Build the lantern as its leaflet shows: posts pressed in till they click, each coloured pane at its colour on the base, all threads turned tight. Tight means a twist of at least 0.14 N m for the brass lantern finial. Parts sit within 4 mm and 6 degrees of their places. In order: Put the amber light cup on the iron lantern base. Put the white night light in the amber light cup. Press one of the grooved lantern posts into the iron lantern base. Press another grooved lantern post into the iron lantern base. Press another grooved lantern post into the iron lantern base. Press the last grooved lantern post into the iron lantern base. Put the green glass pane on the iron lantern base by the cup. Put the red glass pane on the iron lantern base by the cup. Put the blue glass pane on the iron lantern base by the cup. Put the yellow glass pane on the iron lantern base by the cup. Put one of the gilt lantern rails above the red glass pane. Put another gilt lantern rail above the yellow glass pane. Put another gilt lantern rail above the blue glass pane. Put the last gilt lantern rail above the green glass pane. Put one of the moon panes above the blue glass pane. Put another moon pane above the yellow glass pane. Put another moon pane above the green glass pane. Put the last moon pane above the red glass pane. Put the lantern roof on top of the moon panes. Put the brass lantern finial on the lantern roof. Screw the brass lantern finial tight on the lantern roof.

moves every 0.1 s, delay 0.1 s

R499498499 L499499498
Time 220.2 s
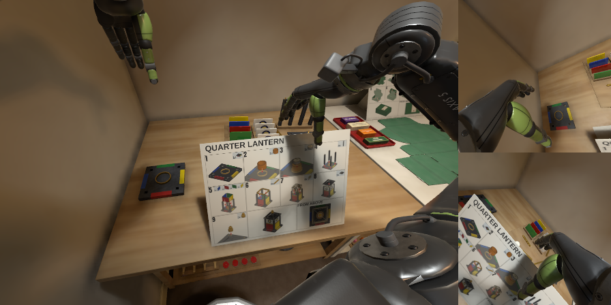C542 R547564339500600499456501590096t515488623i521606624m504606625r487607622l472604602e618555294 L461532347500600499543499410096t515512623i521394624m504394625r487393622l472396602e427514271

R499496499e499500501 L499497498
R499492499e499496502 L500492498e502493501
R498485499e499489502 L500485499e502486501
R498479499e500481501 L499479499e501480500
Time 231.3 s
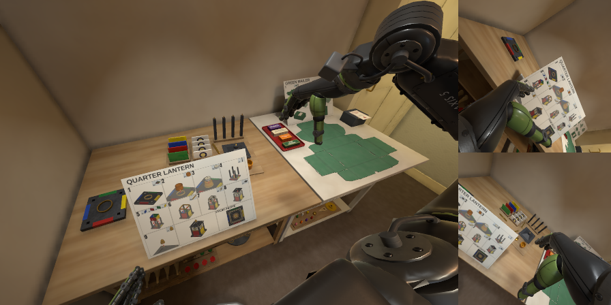C542 R547564339500600499456501590096t515488623i521606624m504606625r487607622l472604602e618554294 L452636275563491577573474437096t515512623i521394624m504394625r487393622l472396602e460614154

hold
R498499500
R496500500499499501500
R492501500498499503500
R488502500497498505500
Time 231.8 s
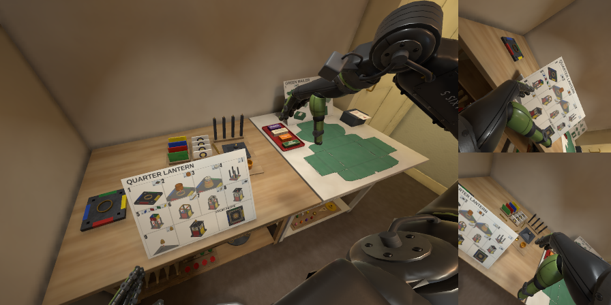C542 R546564339499600499456501590096t515488623i521606624m504606625r487607622l472604602e618554294 L452636275563491577573474437096t515512623i521394624m504394625r487393622l472396602e460614154

R485503499496497507500
R481503499495496510500
R478502498493496512500
R474502497491495514500e499503502
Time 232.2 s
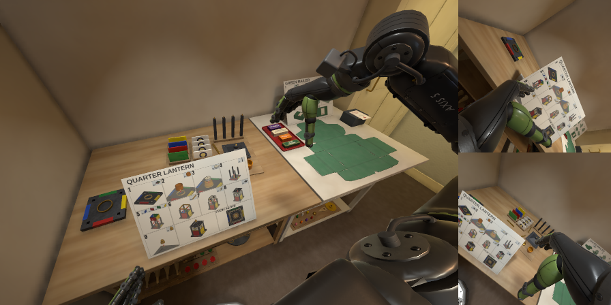C542 R541565338491599494452501588096t515488623i521606624m504606625r487607622l472604602e617557297 L452636275563491577573474437096t515512623i521394624m504394625r487393622l472396602e460614154

R471501496490495516500e499501501
R469499496489496518500e497506504 Le497500499
R467496497488497520500e497509506
R466493497486497522500e496509506
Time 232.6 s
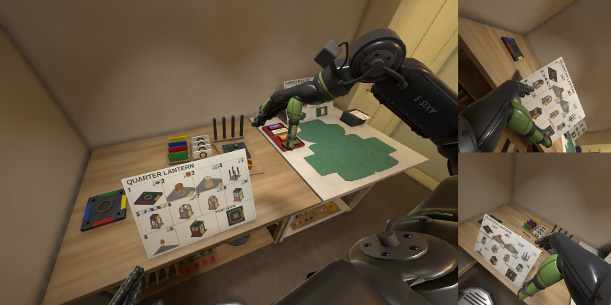C542 R528566336466591477445501584096t515488623i521606624m504606625r487607622l472604602e616559298 L452636275563491577573474437096t515512623i521394624m504394625r487393622l472396602e460614153

R466490499484498524500e496509506
R466487502482500525500e495509507
R468483505480502527500e494509507
R471481510478504528500e496509505
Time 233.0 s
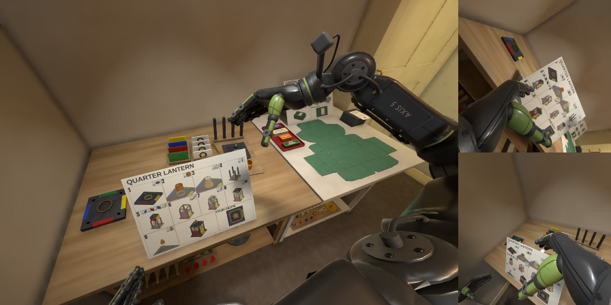C542 R512561335439566457443501582096t515488623i521606624m504606625r487607622l472604602e614564301 L452636275563491577573474437096t515512623i521394624m504394625r487393622l472396602e460614153

R474481517475507528500e493510507
R478481525473509528500e492511508
R483485534472512527500e494511506
R487490542469514527500e493511507
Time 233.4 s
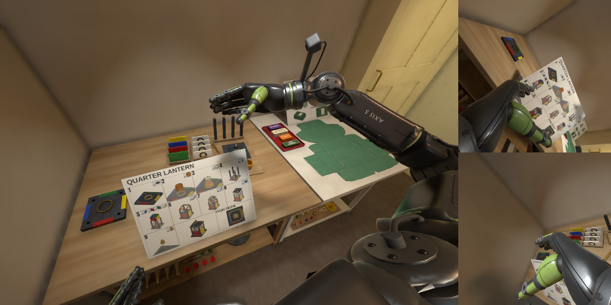C542 R500551342416517448449508586096t515488623i521606624m504606625r487607622l472604602e611569304 L452636275563491577573474437096t515512623i521394624m504394625r487393622l472396602e460614153

R494492549466516526500e491509508
R501491553464516524500e492505508
R507491553464514523500e492499509
R512495552465513521500e495496507
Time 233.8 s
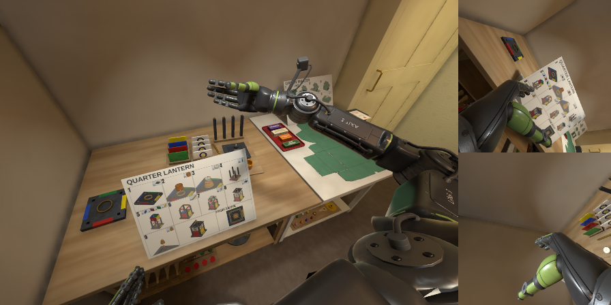C542 R498545364411461475461534586096t515488623i521606624m504606625r487607622l472604602e607573308 L452636274563491577573474437096t515512623i521394624m504394625r487393622l472396602e460614153

R514503553462513520500e493496508
R512512553458511522500
R510520551454509524500
R508529548452508524500e488492513 L499500500
